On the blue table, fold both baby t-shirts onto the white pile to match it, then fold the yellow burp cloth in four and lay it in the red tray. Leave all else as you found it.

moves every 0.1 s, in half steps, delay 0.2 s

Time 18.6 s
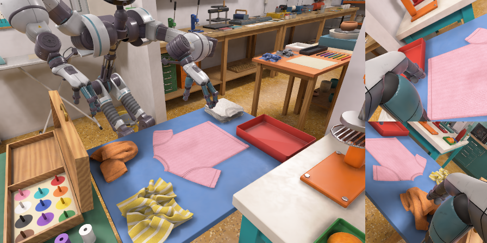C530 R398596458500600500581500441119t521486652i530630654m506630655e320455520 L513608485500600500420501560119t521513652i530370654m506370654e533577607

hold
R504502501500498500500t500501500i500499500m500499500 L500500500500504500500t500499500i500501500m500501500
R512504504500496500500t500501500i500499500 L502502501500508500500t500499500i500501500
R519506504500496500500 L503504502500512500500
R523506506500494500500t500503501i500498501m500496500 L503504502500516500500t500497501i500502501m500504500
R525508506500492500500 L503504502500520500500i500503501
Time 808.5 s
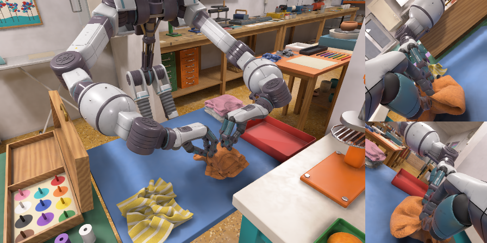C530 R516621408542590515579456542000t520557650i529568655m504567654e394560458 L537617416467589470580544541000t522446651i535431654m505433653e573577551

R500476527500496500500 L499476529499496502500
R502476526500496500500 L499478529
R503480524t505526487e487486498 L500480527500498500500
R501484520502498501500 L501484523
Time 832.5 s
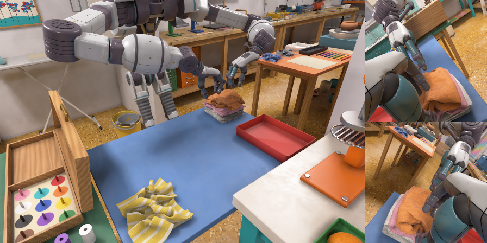C530 R532610508516598510582481555044t522525653i530590654m506590654e399532451 L564607529484598489580519557044t522474653i530410655m506410654e612556657

R482460470495516511500 L510462497504492498500
R477464459494518513500 L510466493503492500500
R475470453496516512500 L510472493503490500500
R476474451495514511500 L513478492504492498500
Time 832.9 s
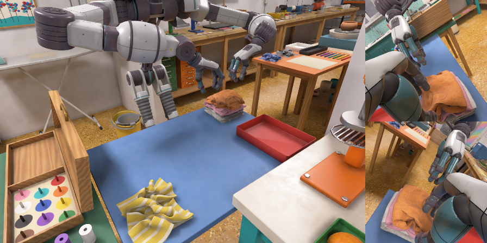C530 R529601503510599506588488546044t522525653i530590654m506590654e396522451 L566598529486599490577517562044t522474653i530410655m506410654e613552658

R476480451496514509500 L513482492502492497500
R480486456497512508500e479478505 L511488491501494498500
R482490463497508508500 L507494493501496498500
R489496478497504505500
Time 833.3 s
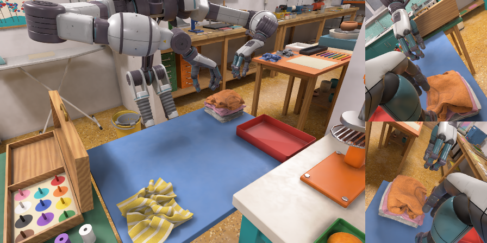C530 R522596492502600502594497535044t522525653i530590654m506590654e390517452 L569593527488599491573514567044t522474653i530410655m506410654e614550657

L501498498500498500500
R500500500 L500500500
R500500503500500500500
hold
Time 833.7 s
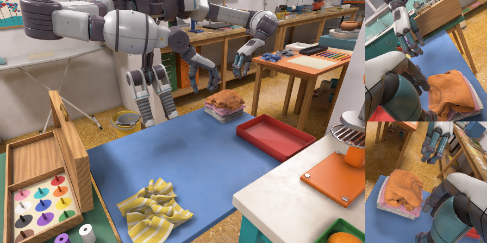C530 R520595487500600500595500532044t522525653i530590654m506590654e387514453 L570592526489599492571514569044t522474653i530410655m506410654e614550656

R500500500
R493498493500502500500 L496498492
R483498483500508500500 L489498478501496498500
R471498472500512500500 L483496466504492498500e505508465
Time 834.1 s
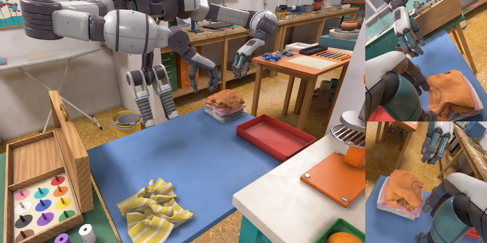C530 R520595487500600500595500532044t522525653i530590654m506590654e388514453 L570592526489599492571514569044t522474653i530410655m506410654e614550656

R464498465500514500500 L477494459504490498500
R460496460500516500500 L475494453502488497500
R457498460500518500500 L473496449502486497500
R455496456500520500500e442496520 L470494445502486497500
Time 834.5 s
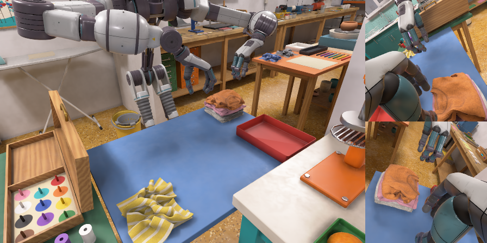C530 R514594481500600500597500524044t522525653i530590654m506590654e380514455 L566591519490599493567511573044t522474653i530410655m506410654e615552649

R453494452500520500500 L467496443502486497500
R450494450500522500500 L463498437502484497500
R446494448500524500500 L461496433503484495500
R446496448500526500500 L458496431503482495500e494512415
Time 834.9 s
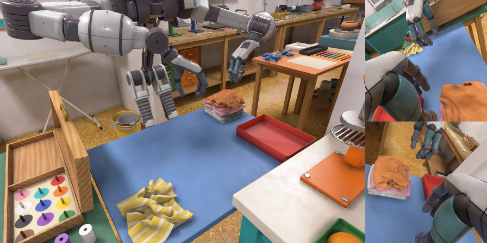C530 R504593471500600500600500509044t522525653i530590654m506590654e368514459 L560590507493600495560508580044t522474653i530410655m506410654e615557636

R445496446500526500500 L456496427503482495500e491510413
R445494446499526502500 L454498426503482495500e485512406
R445496446499528502500 L453500425503480495500e480514403
R446496448499528502500 L449500423503480495500e476514402
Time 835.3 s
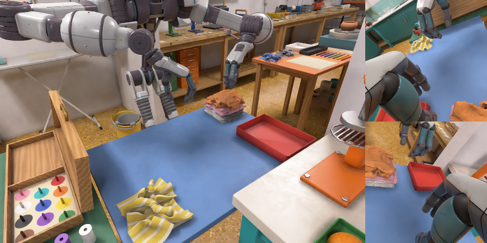C530 R492592460500600501599500490044t522525653i530590654m506590654e355515465 L551590492496600498549504587044t522474653i530410655m506410654e614560618

R446494448500526500500 L448500421501480496500e472512402
R448494449500524500500t500501500 L445502422501480496500m500499500e466510405
R450498450500520500500 L445506422500482497500
R451494451497518500500m500499500 L442504420498482499500t500501500i500499500
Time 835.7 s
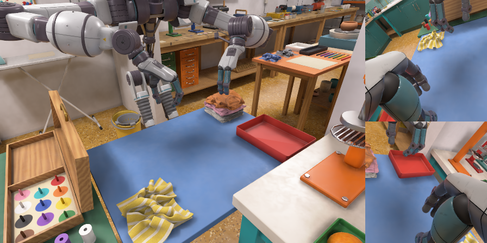C530 R482591450500600501596500473044t522525653i530590654m506590654e344516472 L542590477499600500537500593044t522474653i530410655m506410654e609562597

R452498454499518502500 L439512420498482499500
R455496453500518500500 L437514419498482499500m500499500
R455496453500518500500 L436518421498480499500t500501500e445510415
R453498455500520500500i500499500 L436518421498480499500i500499500
